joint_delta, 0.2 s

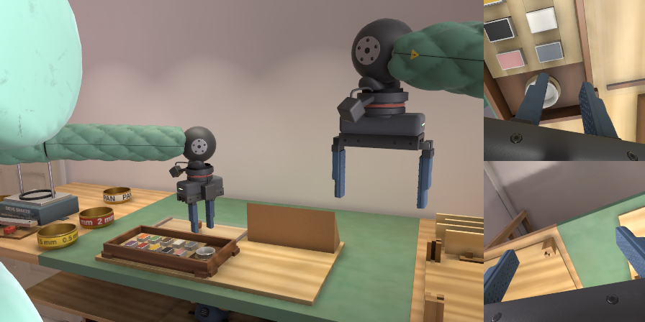R joints 118 46 -90 118 -63 99 -106, 604 -146 266, 0 0 -100, 0 100 0, 110. L joints 115 55 -111 106 103 -85 -59, 755 324 85, 0 -1 -100, 96 -29 0, 36. Torso joints 448. Camera 6 -296 437, 82 54 -19, 55 -84 -3

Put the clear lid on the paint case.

L498500499476496496382500
